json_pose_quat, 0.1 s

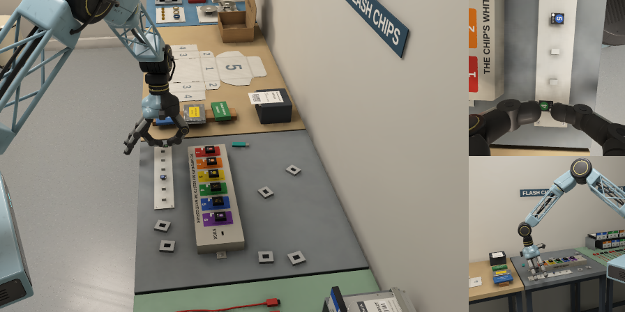R 626 315 47, -7 -18 -98, -93 37 0, 10, tips 0 -19 158, 30 114 166, 0 15 160, -30 118 163. Camera 258 -768 899, 39 68 -62, 87 -49 1
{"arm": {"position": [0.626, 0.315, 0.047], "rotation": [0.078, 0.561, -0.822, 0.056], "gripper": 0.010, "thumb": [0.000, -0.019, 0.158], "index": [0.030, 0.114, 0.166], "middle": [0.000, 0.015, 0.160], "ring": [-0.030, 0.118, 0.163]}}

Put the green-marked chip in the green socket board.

{"arm": {"position": [0.639, 0.256, 0.061], "rotation": [0.060, 0.562, -0.824, 0.043], "gripper": 0.000, "thumb": [0.000, -0.016, 0.156], "index": [0.030, 0.112, 0.168], "middle": [0.000, 0.012, 0.158]}}
